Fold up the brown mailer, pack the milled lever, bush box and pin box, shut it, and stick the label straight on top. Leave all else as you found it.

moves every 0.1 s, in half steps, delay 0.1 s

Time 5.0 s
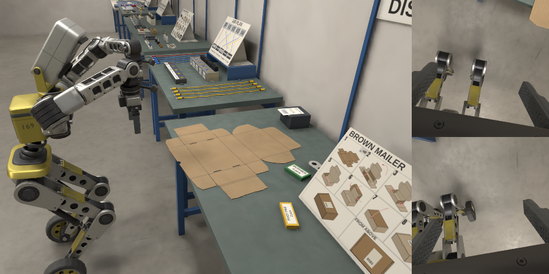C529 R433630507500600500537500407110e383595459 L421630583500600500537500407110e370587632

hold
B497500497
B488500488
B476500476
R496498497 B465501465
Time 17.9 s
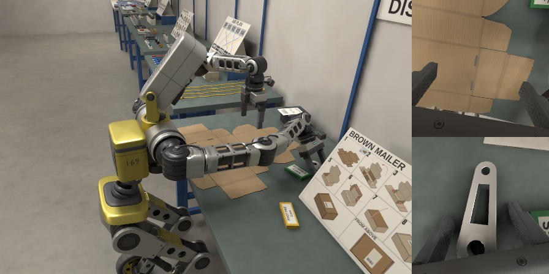C529 R615677503539581455424500435073e547635473 L543629517500600500537500407110e492587567

R500500500500500500460
R500500500500500500464
hold
hold
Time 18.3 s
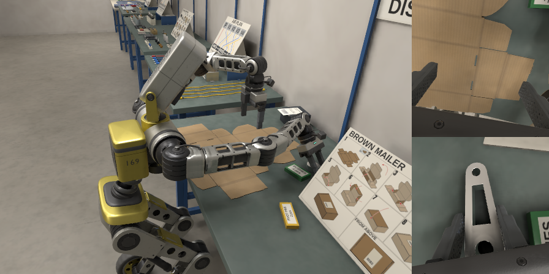C529 R616677503539581455424500435042e547635473 L543629517500600500537500407110e492587567

hold
L500510551500500500460
L501520604500498500460
L499522626500496500460
R500498500 L500522622500498500460e468514584
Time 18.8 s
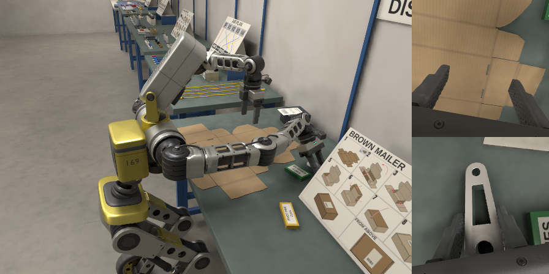C529 R616677503538581455424500435042e547635473 L543632532500600500538500408070e490588576

R500480500 L500522620500498500460e465516575
R498458498 L498522621500498500460e466520571
R496446497 L498522621e467522563
R496446497 L498522619e468524555
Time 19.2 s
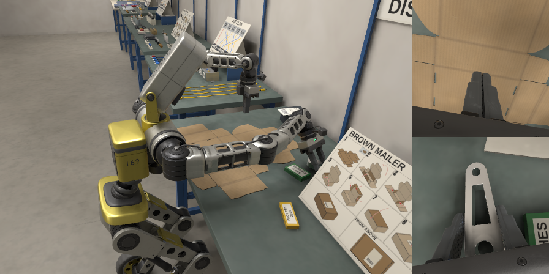C529 R615672502538581455424500435042e548633472 L543637559501600499539499408000e482592594

R494450497 L500522620502498502500e469526550
R491450494 L500522622e472526544
R489450492 L500524620500498500500e473526540
R489454492 L498522619500496500500e476526532
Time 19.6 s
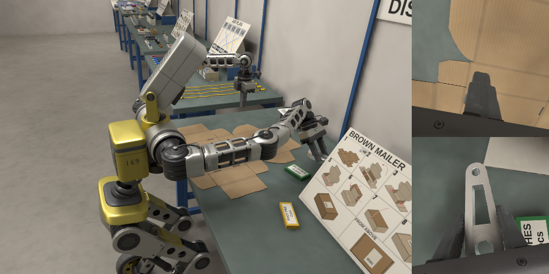C529 R614661502539581455424500435042e548628471 L543642585500600499540500408000e475597605

R492472497 L498522619e482524525
R498490500 L499520611
R500498500 L500514569
L500504522
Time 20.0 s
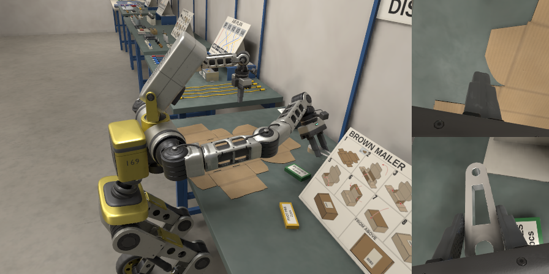C529 R613656501538581455424500435042e548625469 L542647610499600499542499409000e471603611

L500498500502500498500
hold
hold
B499500500
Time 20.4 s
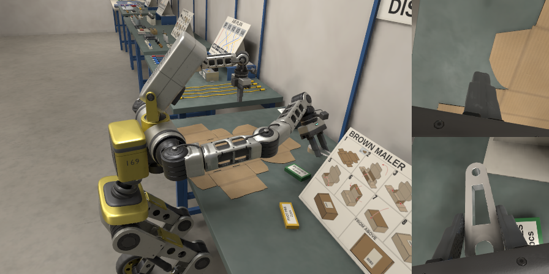C529 R613656501538581455424500435042e548625469 L542647611500600500542500409000e471604612

B491500500
B477500500
B462500500
B451500500
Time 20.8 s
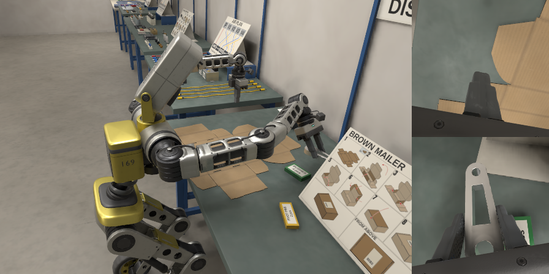C529 R607656498538581455424500435042e544625468 L536647609500600500542500409000e467604610

B446500500
B448500500
B457500500
B470500500
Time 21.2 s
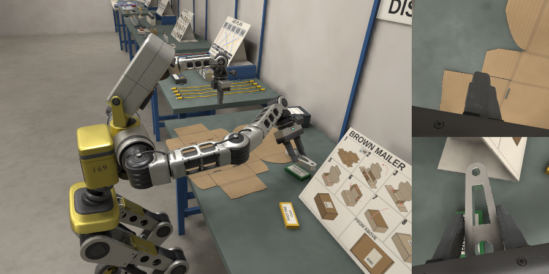C529 R585655490539581455424500435042e523625459 L515647600500600500542500409000e446604602

B485500500
hold
hold
hold
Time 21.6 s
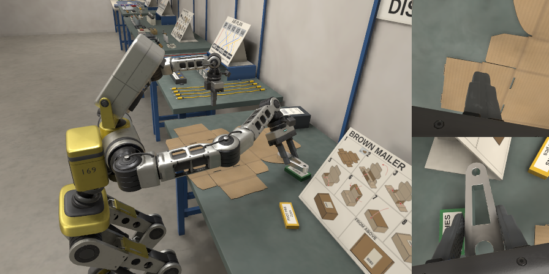C529 R580656488538581455424500435042e515625456 L509647598500600500542500409000e438603599

hold
hold
hold
R476506476508528501500
R451512451518558503500e509494459
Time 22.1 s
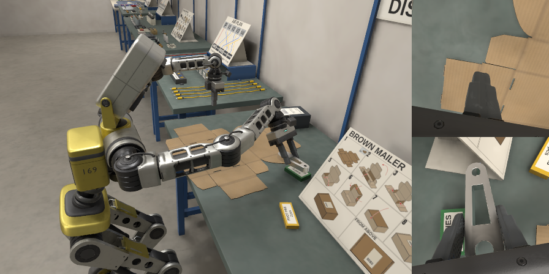C529 R580656488538581455424500435042e515625456 L510647598500600500542500409000e438604599

R445516442519568505500e507484446
R443516442519568507500e504474438
R441516443515570507500e500466437
R441514441511570506500e497466437
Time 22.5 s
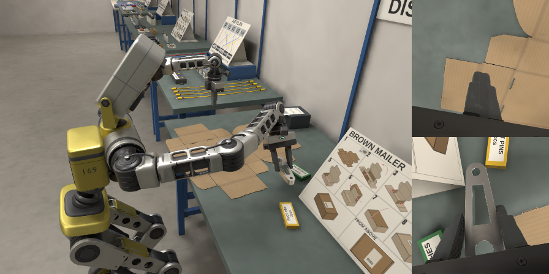C529 R569659477515588455403504476042e517622445 L510647598500600500542500409000e438603599

R443514444507570507500e494472442
R443514444503572509500e491478444
R443514444499572508500e491484444
R443514442494570509500e490490441
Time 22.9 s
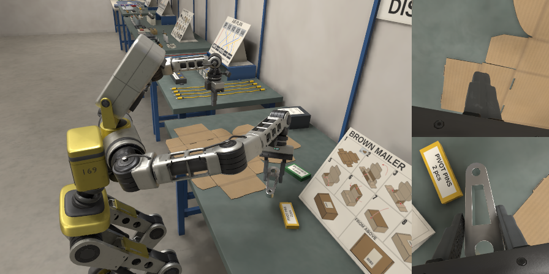C529 R556663464487590459404499529042e516616432 L510647598500600500542500409000e438604599

R443516442490570510500e489490445
R443516444486568512500e487492447
R448518451486562512500e488502451
R456520458488552512500e489510456
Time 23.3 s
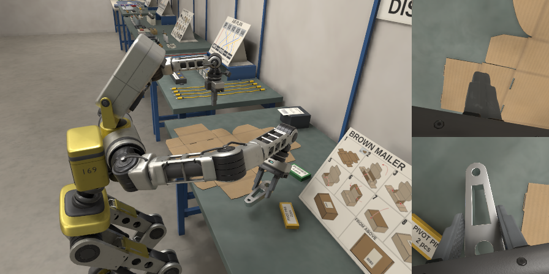C529 R544666452462586467432498573042e513614420 L510647598500600500542500409000e438603599

R469524468490538509500
R481530481493522505500
R491536492498510502500
R498536498500504500522
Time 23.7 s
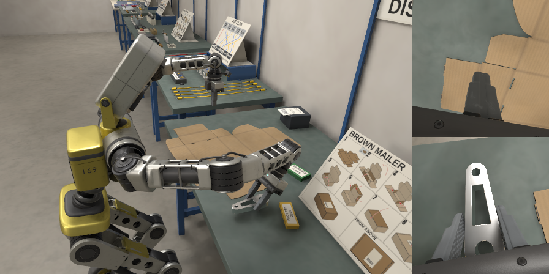C529 R536672445448581474456500590042e512617412 L510647598500600500542500409000e438603599

R500522500
hold
hold
hold
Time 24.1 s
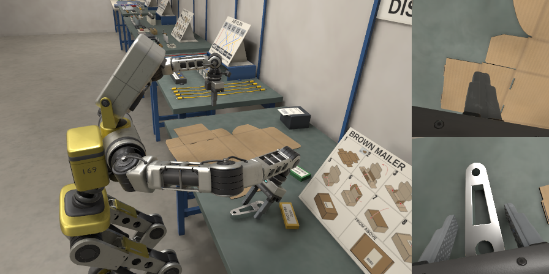C529 R536677444447581475458500591064e512619412 L510647598500600500542500409000e438603599

hold
hold
hold
R502500500
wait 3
R500466502504494501500 L500506500
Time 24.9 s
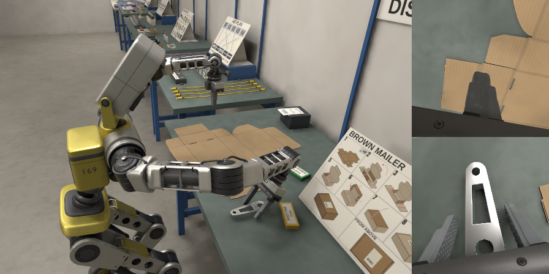C529 R536677445447581475458500591064e512619412 L510647598500600500542500409000e438603599

R501436506510486502460 L500510500
R506450513520470501460e495476503 L498512502
R509482520530452503460e499488506 L500514502
R508498524536444504472e499490506 L500514500
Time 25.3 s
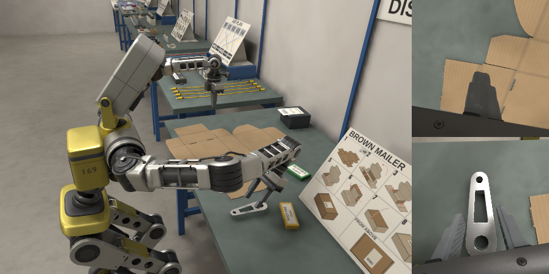C529 R537668446450583476447492584028e511615412 L509649598500600500542500409000e438604599

R508502524536444504500e497488504 L500512500
R508500522536442504500e500494502 L500512500
R510500524534442504500 L500512500
R508502524532442501500 L498512500
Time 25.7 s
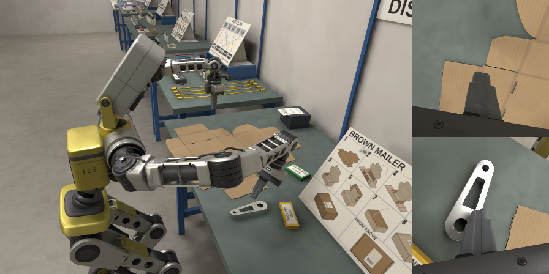C529 R539668451457588478417472549000e511613413 L509652598500600500542500409000e438605600

R508500524532440501500 L498512500
R508500522530438501500 L500512500
R508500524529438499500 L502512500
R508500524529438499500 L500514502
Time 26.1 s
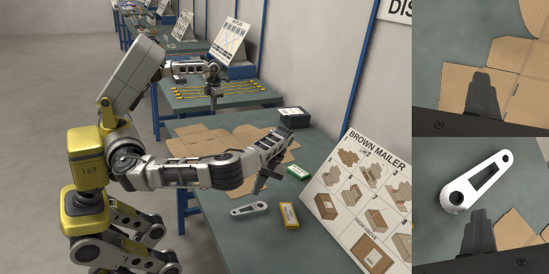C529 R541668456465592482406465499000e511615413 L509654598500600500542500409000e437606601

R508500524527438498500 L498514502
R510500522525436498500e500498502 L500512500
R510500522523436498500 L500512500
R508500524521436495500 L500512500
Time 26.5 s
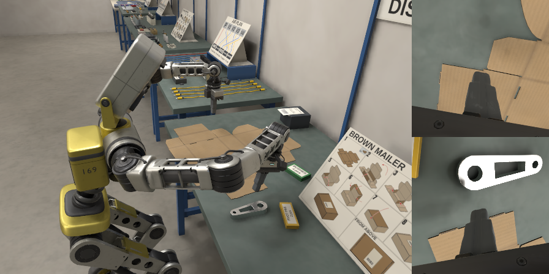C529 R543668462474596487419471449000e512615413 L509657598500600500542500409000e437608601

R508502524519436495500 L500512502
R508500522517436495500 L500512500
R508500524517434495500 L498512500
R510500524515434494500 L498512500500498500500
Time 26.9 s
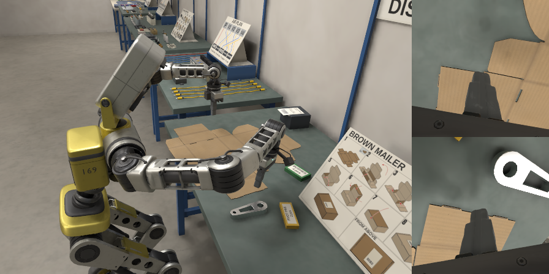C529 R545668467483598491452484413000e512616413 L509660598500600500542500409000e437609602

R510500524514434492500e501498504 L500512500
R508500524512434492500 L500512500
R508500524512434492500 L500512500
R511500530510440491500 L500512500
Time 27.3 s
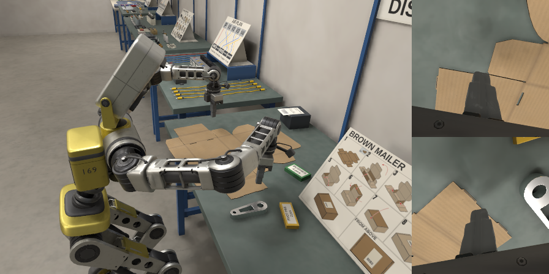C529 R547668472493600495501495400000e512617414 L509663598500600500543500410000e437610602

R515500541508448491500 L500512500
R521500558505462495500 L500512502
R528500572503478496500 L500514502
R534500585502490498500 L500514502
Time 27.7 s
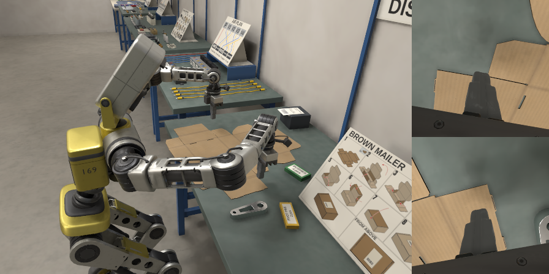C529 R550668481499600499539500408000e514618420 L509665598500600500543500410000e437611603

R532500587 L500512500
R519502556 L500506500
hold
R502500498
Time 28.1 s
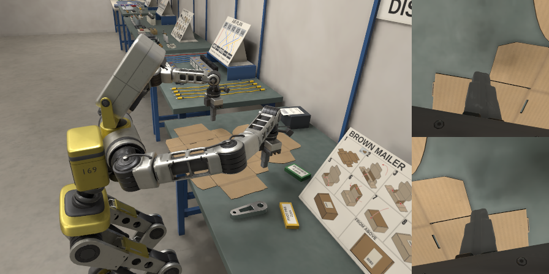C529 R556668498499600500543500410000e517618438 L509668599500600500543500410000e437612603

hold
hold
hold
R500534502 L500536498
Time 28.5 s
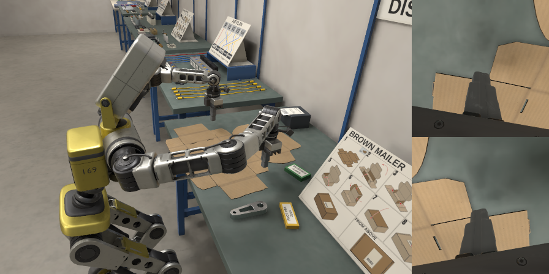C529 R557668498500600500543500410000e517618438 L509668598500600500543500410000e437612603

R499566504 L501568496
R500562502 L502562498
R498534500e501508496 L500534498
R498514500 L498514498
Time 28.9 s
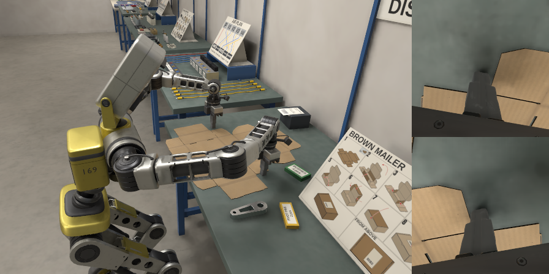C529 R556679498500600500543500410000e517623437 L509678598500600500543500410000e437616604

L500506500
hold
hold
R497506508 L503504492e505492495
R493504515 L507504485
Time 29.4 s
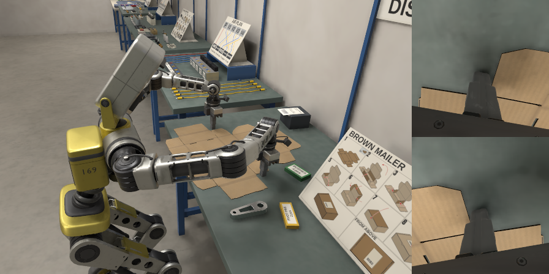C529 R556679498500600500543500410000e517622437 L509679598500600500543500410000e437617604

R493504517
R494502511 L503502496
R497494506 L503494496
R497484506 L503482496
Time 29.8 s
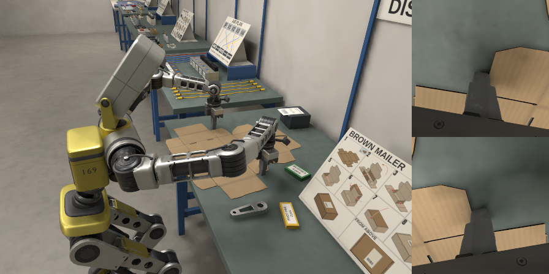C529 R556679499500600500542499409000e517622439 L510679596500600500543500410000e439616603

R495470507 L503468494
R494462511 L506464491
R493462515 L508462487
R491464519 L509462483
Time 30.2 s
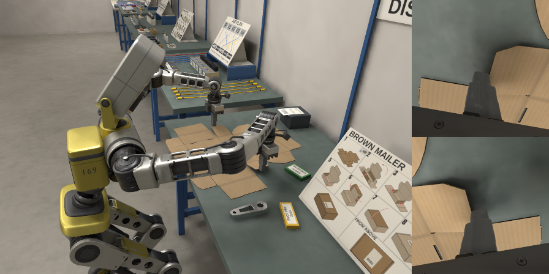C529 R555673500500600499542499409000e517620439 L510673596500600501543501410000e439614603

R490466521 L510466479
R491474515 L507476485
R504496490 L496496510
R516518468 L484518534
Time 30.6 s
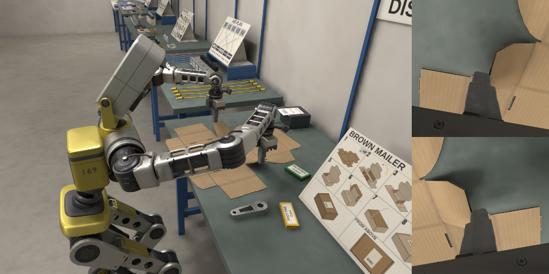C529 R554667503500600500543500410000e516617442 L511667593500600500543500410000e440611601

R515548470 L487548530
R506566489 L496566511
R500548498 L500548502
hold
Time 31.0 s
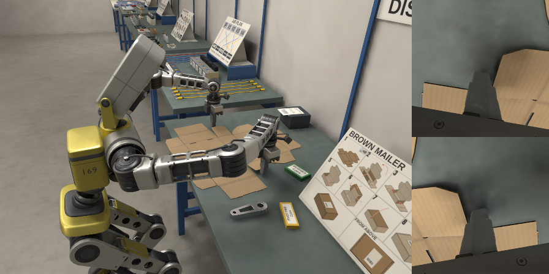C529 R556678498500600500543500410000e517622438 L509678598500600500543500409000e437615604

R500500500
hold
hold
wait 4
R494500509 L505500493
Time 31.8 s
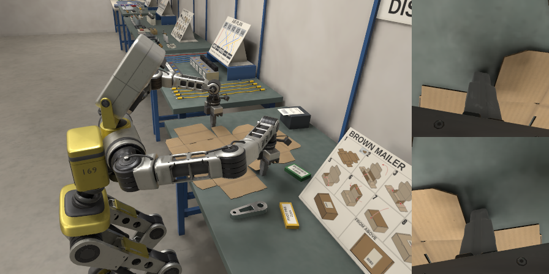C529 R556678498500600500543500410000e517623437 L509678598500600500543500410000e437616604

R491498517502500500500 L508498487498500500500
R491486519515500507500 L507488485485500493500
R491476517532500516500 L507476485468500484500e473504516
R488472522547500522500 L510470477455500478500
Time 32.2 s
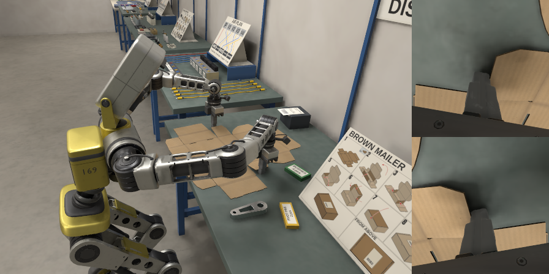C529 R555677501498600505542505410000e517623437 L510677596502600495543495410000e437616604

R485472530555500525500 L515472470445500475500
R481474537556498528500 L519476463444502474500
R478478545553498525500 L521478457447502475500
R475474553534500516500e500514498 L525474449467500482500
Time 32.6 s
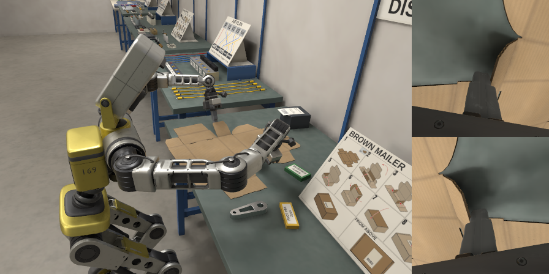C529 R552671506481589541538545419000e517629428 L513671590519589459538455419000e431622609

R469470562513500506500 L529472438
R469484564498500500500 L529484434502500502500e533480483
R472504558489500494500 L528504440511500506500
R475522555483500491500 L525524445519500507500
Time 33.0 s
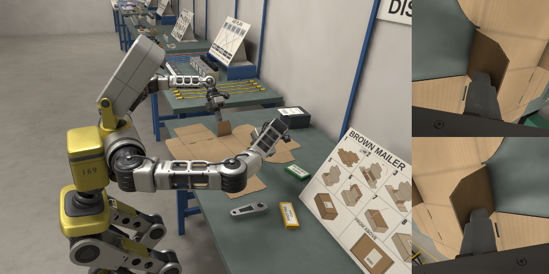C529 R546666519475581553535558426000e518629432 L519666578524581447534442426000e433623608

R478536549479500490500 L522538451521500510500
R484544536481500491500 L516542464519500509500
R490540525485500491500 L512540478515500507500
R494526511491500494500 L506526489510500504500
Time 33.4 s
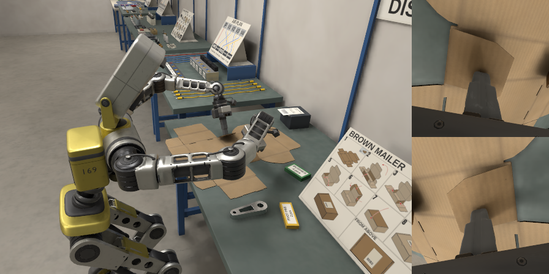C529 R541673529481589540538545419000e518628444 L524673567519590460538455419000e442620602

hold
hold
hold
hold
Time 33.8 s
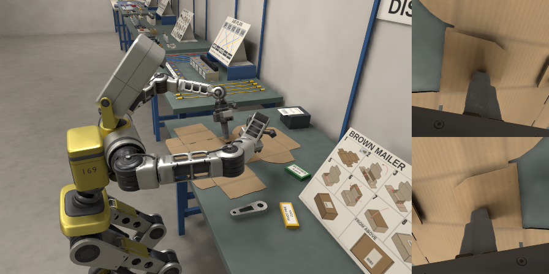C529 R541676531483591537539541417000e517628446 L524676566517592464539460417000e444620601

hold
R500502498
hold
hold
R507472485487500496500 L492472513511500506500
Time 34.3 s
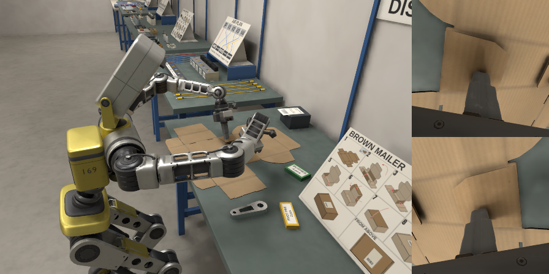C529 R541676531483591537539541418000e517628446 L524676566517591463538459417000e444620601

R514446468473500489500 L485444530524500512500
R521438451470500485500 L476438549532500514500
R521454437470500485500 L466456559532500516500e488452490
R494480430477500490500 L441480539520500512500
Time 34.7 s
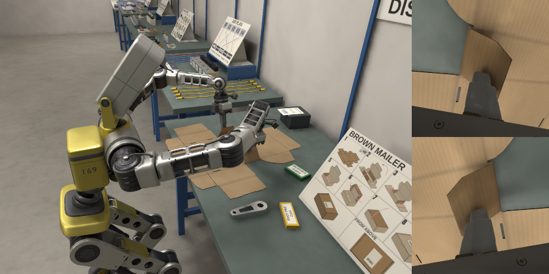C529 R544666522491598520542522412000e516620448 L520666574509598481541479411000e444613599

R455500428489500494500 L415500510511500506500
R437510427492500497500 L403510500508500503500
R433510426494500499500e494490418 L401510497508500503500
R435512426494500499500e489490423 L403512498506500503500
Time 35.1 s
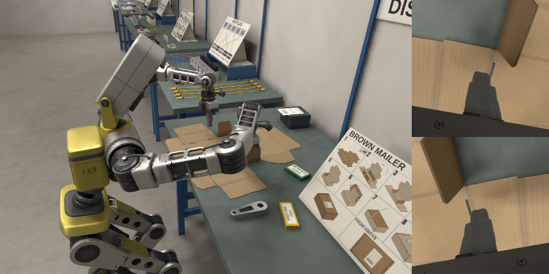C529 R535666506496599510542511410000e516616434 L502665577505599490542489410000e433609604

R435510426494500497500 L401512495506500503500
R433512428492500499500 L401512495505500505500e425508522
R433512428492500499500 L403510498505500505500
R435510426494500499500 L403510498505500505500
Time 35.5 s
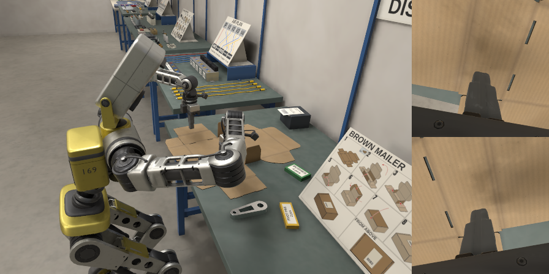C529 R520668490498600505543506410000e513614417 L480668576503600495542494409000e416610610

R437510428494500499500 L403512496505500505500
R444514438494500499500 L417516496506500503500
R455520452494500499500 L436520497506500503500
R472526473 L462526496
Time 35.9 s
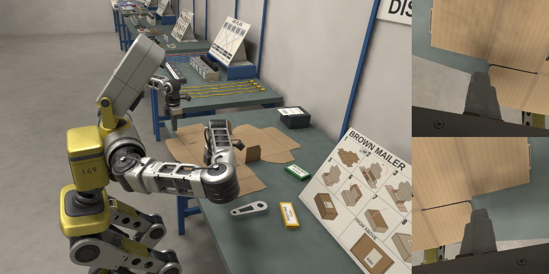C529 R508671475500600501542501409000e508616403 L461671576501600499542499409000e400616613

R487532492e499506496 L484532497
R496536501 L496534497
R497532504 L501532496
R498520502 L502520498
